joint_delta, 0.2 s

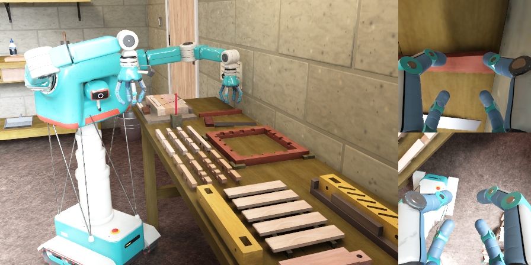R joints 102 58 -71 86 -74 101 -4, 512 -227 193, 0 0 -100, -56 -83 0, 43, tips 0 -29 123, 29 0 123, 0 28 123, -28 0 123. L joints 89 65 -80 66 -81 88 114, 582 415 70, 1 2 -100, -9 100 2, 62, tips 0 37 123, 37 0 123, 0 -38 123, -38 0 123. Torso joints 313. Base. Camera 1434 -1227 508, -51 80 -31, 85 53 -2

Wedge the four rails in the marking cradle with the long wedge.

R500500500500500500500501t500500500i500500500m500500500r500500500 L494498499500496489501501t500500500i500500500m500500500r500500500
